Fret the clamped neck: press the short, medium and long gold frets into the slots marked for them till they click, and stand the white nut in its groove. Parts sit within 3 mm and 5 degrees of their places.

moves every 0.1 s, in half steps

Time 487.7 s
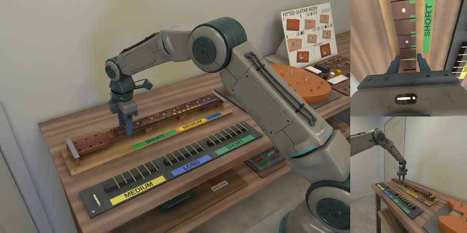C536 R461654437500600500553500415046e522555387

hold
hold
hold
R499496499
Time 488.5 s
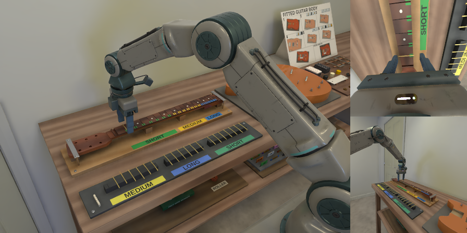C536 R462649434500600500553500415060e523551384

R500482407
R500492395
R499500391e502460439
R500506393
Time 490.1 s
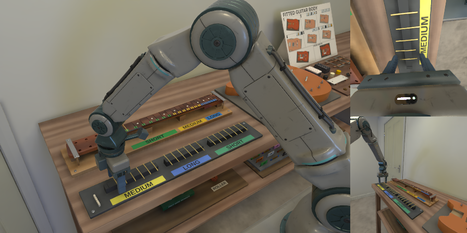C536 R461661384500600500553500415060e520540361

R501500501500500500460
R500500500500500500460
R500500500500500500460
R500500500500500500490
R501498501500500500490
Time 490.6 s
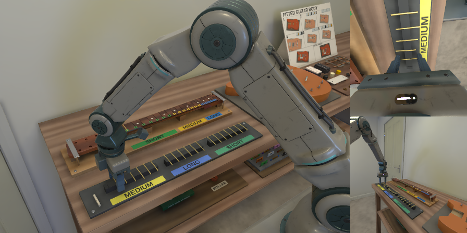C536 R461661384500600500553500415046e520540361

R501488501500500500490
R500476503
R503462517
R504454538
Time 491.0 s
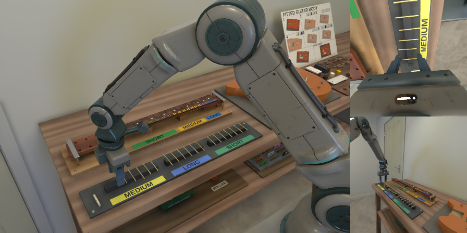C536 R462655386500600500553500415046e522538361

R510456567
R511464585
R512474598
R512480600
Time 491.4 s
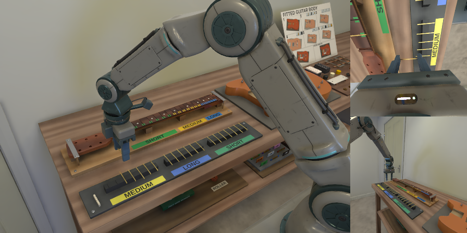C536 R464648404500600500553500415046e526537368

R511486602
R511490602
R512494600e500528542
R514498599
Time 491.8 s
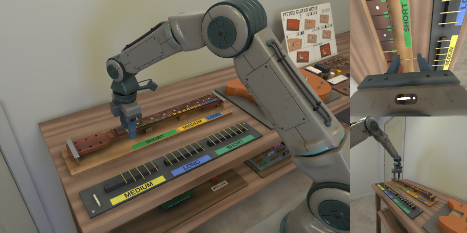C536 R466646425500600500553500415046e527543378

R511502591
R510508581
R507514558
R504516538
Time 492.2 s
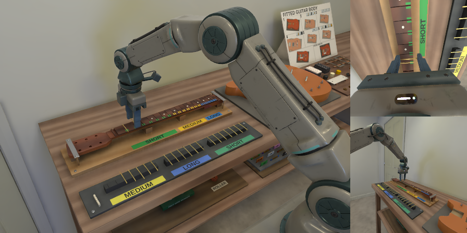C536 R468648440500600500553500415046e526550386

R501510518
hold
R500500500
hold
hold
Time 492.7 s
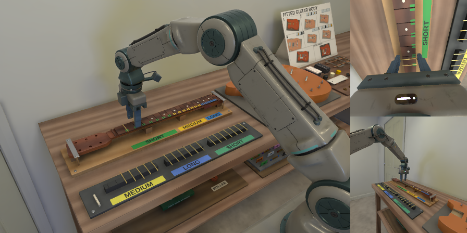C536 R468649442500600500553500415046e526552388

hold
R501512499
R501522499
R500526500
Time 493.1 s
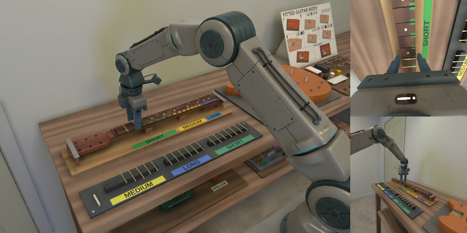C536 R468652441500600500553500415046e526552388

R500520500
R500520500
R500520500
R500510500500500500500
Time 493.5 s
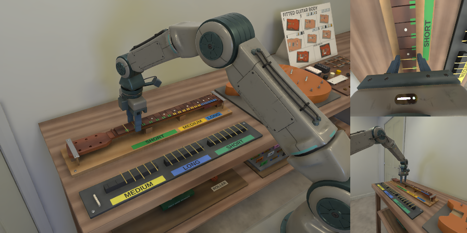C536 R468654441499600500553500415046e525553389

R500498500
R500496500
hold
hold
R500496500500500500515
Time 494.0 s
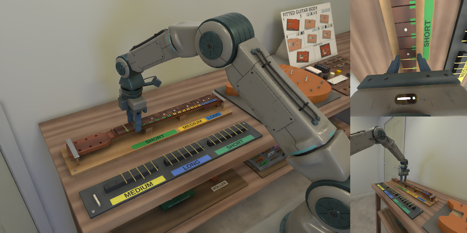C536 R468654441500600500553500415046e525553389

hold
hold
hold
R500494500
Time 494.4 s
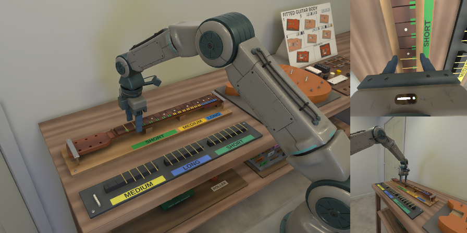C536 R468653441500600500553500415061e525553389

R501482499
R506472489
R517470469
R527474445
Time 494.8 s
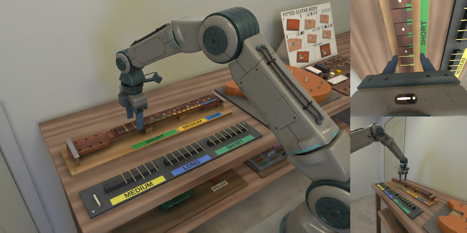C536 R469649439500600500553500415061e527549386

R536480425
R540490415
R541498411
R543506413
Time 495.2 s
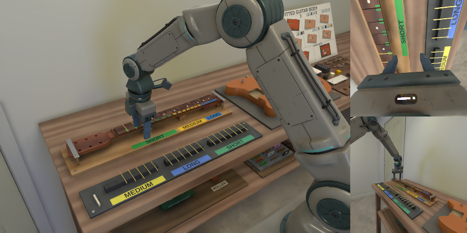C536 R477646422500600500553500415061e534536376

R541510414
R539518420e514470458
R534528429
R526532446
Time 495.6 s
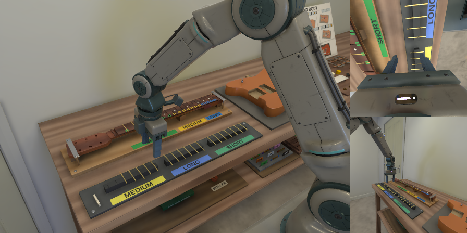C536 R486650405500600500553500415061e537530368

R514532469
R507524487
R503514494
hold
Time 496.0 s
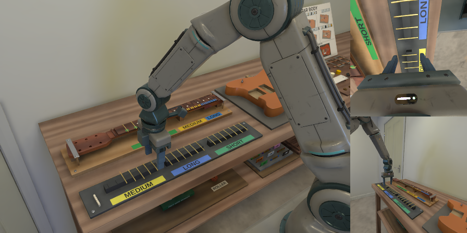C536 R488655401500600500553500415061e536530367

hold
hold
R500514500
R500528500
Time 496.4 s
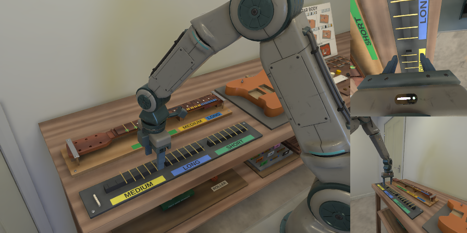C536 R488655401500600500553500415061e536531368

R500532500
R500524500
R501514499
hold
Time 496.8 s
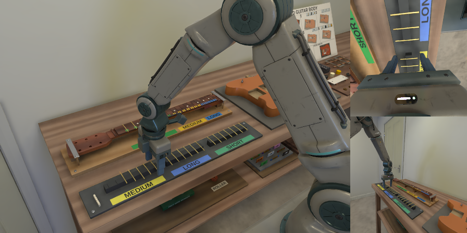C536 R488661401500600500553500415061e533533370

R500500500
hold
hold
hold
R500500500500500500460
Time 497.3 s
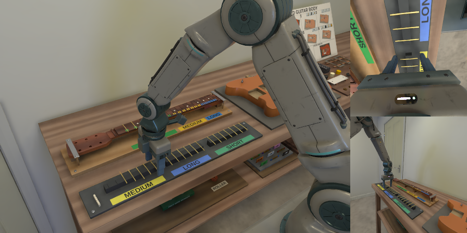C536 R488661401500600500553500415059e533533370

R500500500500500500460
R500500500500500500460
R500500500500500500490
R500494500500500500490
R500482500500500500490
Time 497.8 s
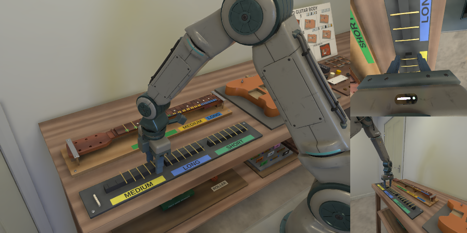C536 R488660401500600500553500415046e533533369

R499468510
R494456525
R486452548
R480456571
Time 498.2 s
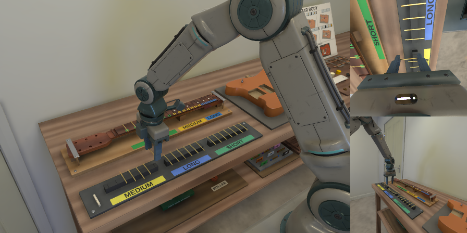C536 R486651407500600500553500415046e537531369

R474466588
R473476597
R473484597
R473490597
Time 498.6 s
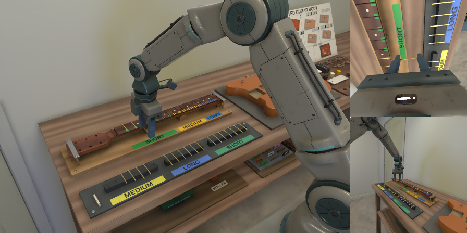C536 R480646427500600500553500415046e535537378

R473496592
R474504585
R480510568
R487516547e482536524
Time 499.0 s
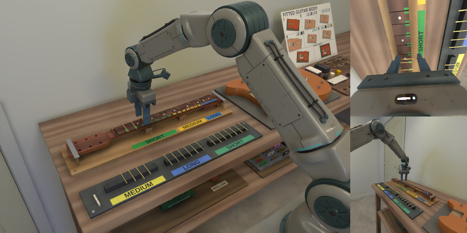C536 R475648444500600500553500415046e531547388

R493514524
R496508507
R500502503
hold
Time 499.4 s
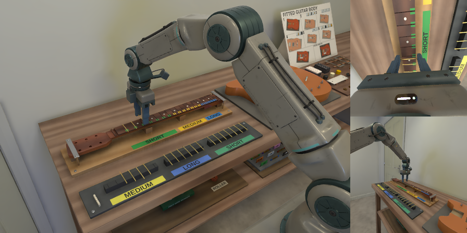C536 R474649446500600500553500415046e529550389

hold
R500512500
R501524499
R501526499
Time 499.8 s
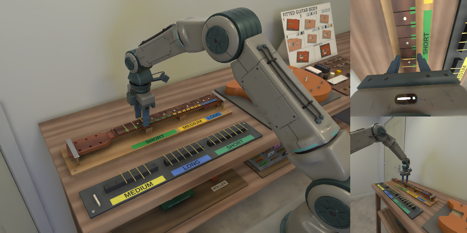C536 R474652445500600500553500415046e529551390

R500520500
R500518500
R500522500
R500512500
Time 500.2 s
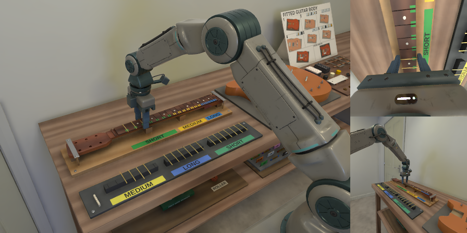C536 R474654445499600500553501415046e528552391

R501498501
R501494501
hold
hold
R500494500500500500515
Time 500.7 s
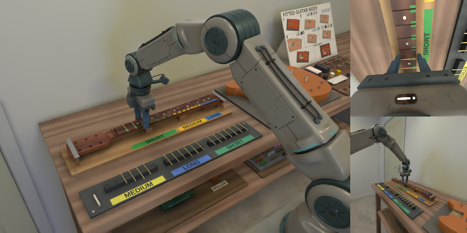C536 R474654445500600500553500415046e528552390

hold
hold
hold
R500496500
R501484499
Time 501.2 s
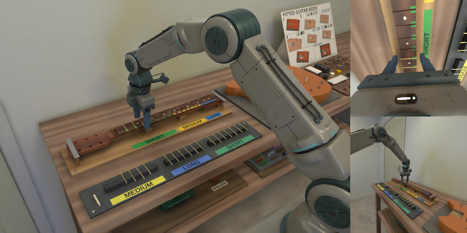C536 R474653446500600500553500415061e529551390

R516474496
R540470492
R568474483
R589482479
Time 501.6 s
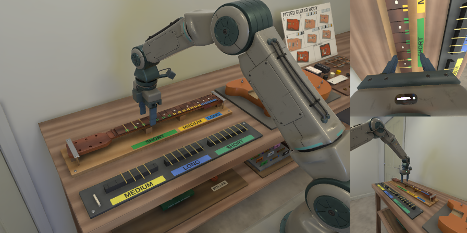C536 R482647444500600500553500415061e534544388

R602490475
R606496476
R605498475
R605502475
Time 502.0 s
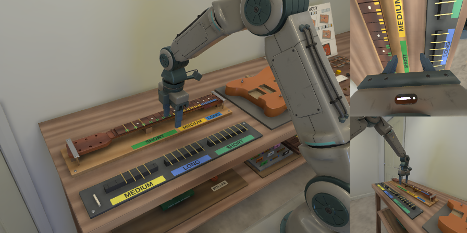C536 R503646439499600500553500415061e546533383

R605508475
R605514475
R598518476
R586524479
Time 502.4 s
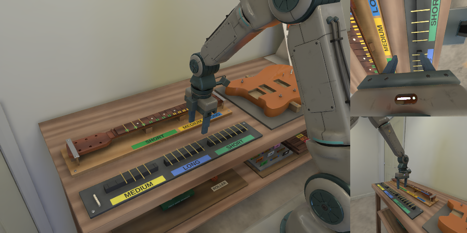C536 R525648433499600500553500415061e557527380

R567530485
R541532490
R521524496
R507512499
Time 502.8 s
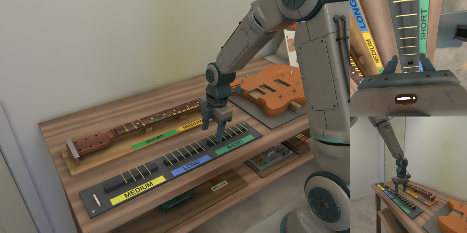C536 R535654431500600500553500415061e560527381

hold
hold
hold
R500514497
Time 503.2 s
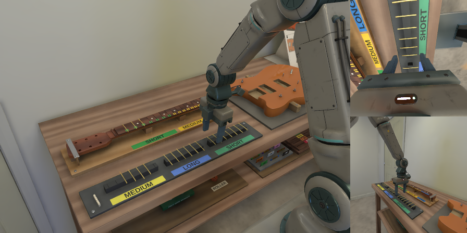C536 R535655431500600500553500415061e560527382

R501530496
R500532497
R500524500
R500512500
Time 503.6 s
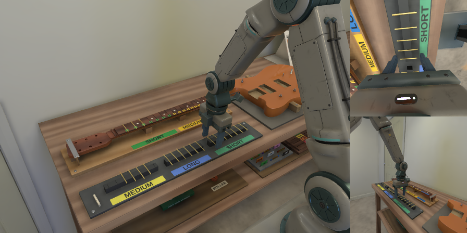C536 R535661430500600499553500415061e559530385

hold
hold
hold
R500500500500500500460
R500500500500500500460
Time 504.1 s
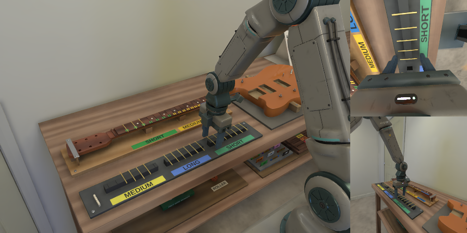C536 R535661430500600500553500415048e558530385

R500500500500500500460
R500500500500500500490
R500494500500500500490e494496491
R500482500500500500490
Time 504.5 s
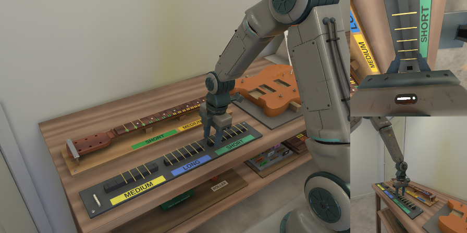C536 R535660430500600500553500415046e558530385

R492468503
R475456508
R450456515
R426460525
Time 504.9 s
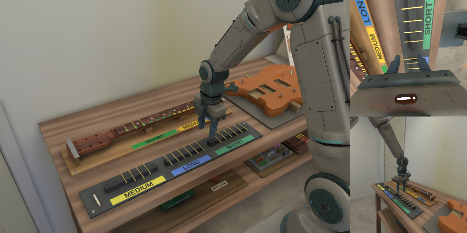C536 R528651433500600500553500415047e557528381

R412470531
R405476532
R405484532
R405488532
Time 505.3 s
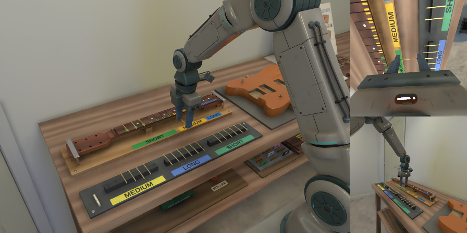C536 R508647439500600499553499415046e549532383

R405492532
R404496533
R409500531501500501500
R418506528
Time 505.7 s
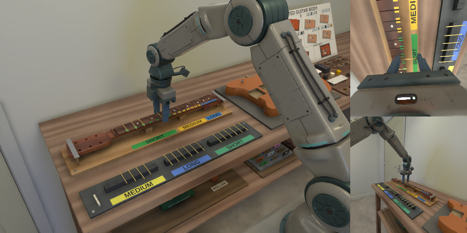C536 R489646446500600500553500415046e539541388

R435510522
R455516517
R476514510
R492508503
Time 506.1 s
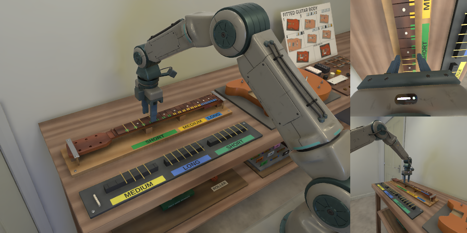C536 R481649449500600500553500416046e533549391

R499500501
hold
hold
R500512500
R500522500
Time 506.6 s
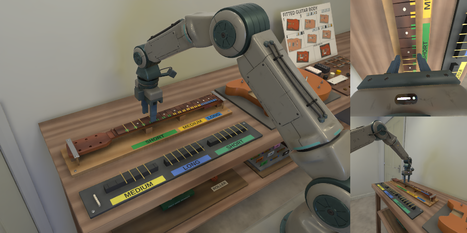C536 R480650449500600500553500415046e533549392

R500526500
R500522500
R500520500
R500520500
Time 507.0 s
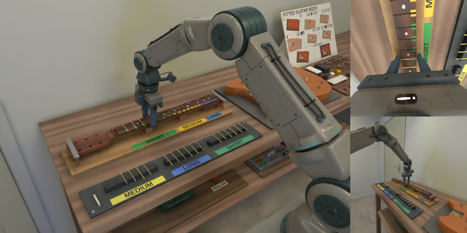C536 R480654449500600500553500416046e532551393

R501510501
R501498501
R500496500
hold
